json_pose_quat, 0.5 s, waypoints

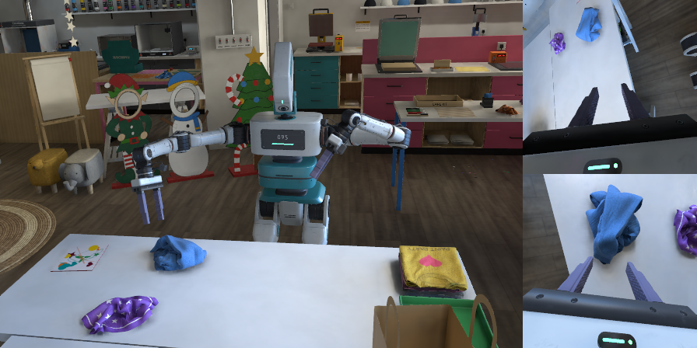R 655 -427 901, 29 20 -94, 94 -26 23, 74. L 486 188 1049, 36 -50 -79, -91 0 -42, 51. Base. Camera 2229 408 1725, -91 -22 -35, -22 97 -4
{"right": {"position": [0.655, -0.427, 0.901], "rotation": [0.011, 0.774, 0.607, 0.178], "gripper": 0.074}, "left": {"position": [0.486, 0.188, 1.049], "rotation": [0.031, 0.626, -0.708, 0.326], "gripper": 0.051}, "base": [0.000, 0.000, 0.000]}

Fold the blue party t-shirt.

{"right": {"position": [0.656, -0.430, 0.814], "rotation": [-0.007, 0.861, 0.480, 0.167], "gripper": 0.079}}
